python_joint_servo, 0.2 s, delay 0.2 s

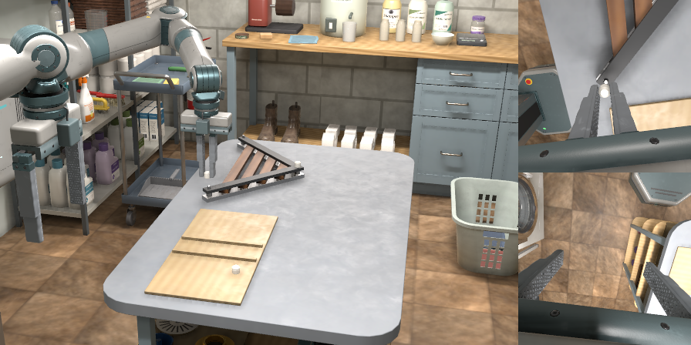R joints 120 70 -93 110 -71 110 -137, 477 -439 324, 0 0 -100, 0 100 0, 128. L joints 107 64 -116 126 90 -77 -29, 474 345 84, 0 0 -100, 100 3 0, 17. Torso joints 736. Base. Camera 1019 -1348 815, -21 90 -38, 97 23 1
right.servo_j([2.091, 1.222, -1.615, 1.923, -1.238, 1.919, -2.384])
right.gripper.move(0.128)
left.servo_j([1.864, 1.121, -2.024, 2.192, 1.566, -1.342, -0.501])
left.gripper.move(0.017)
torso.move(0.736)
base.move(0.000, 0.000, 0.000)

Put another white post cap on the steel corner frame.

left.servo_j([1.839, 1.124, -2.033, 2.189, 1.532, -1.322, -0.509])
left.gripper.move(0.000)
